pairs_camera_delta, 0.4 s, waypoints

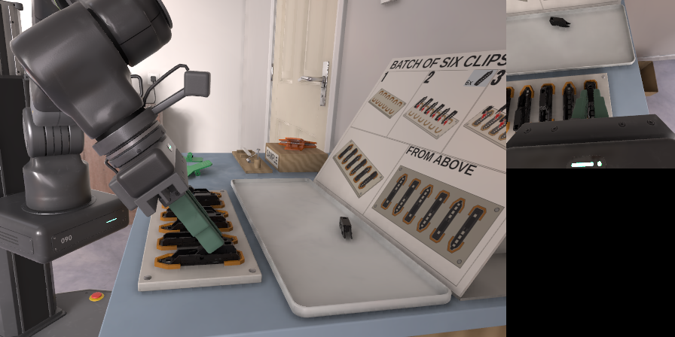R -49 75 401, 54 78 32, 20 25 -95, 10. Camera 214, 4 -97 -24

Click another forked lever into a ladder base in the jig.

position x=-1 y=+11 z=+4 rotation rx=+0.1 ry=-0.1 rz=+0.2 grip=-10
